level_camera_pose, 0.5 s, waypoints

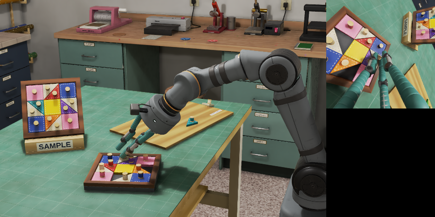R -124 593 1291, -65 73 21, -70 -68 22, 16. Camera 641, -1 34 94, 100 2 0
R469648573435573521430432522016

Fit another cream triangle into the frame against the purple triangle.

R469649573435573521430432522031
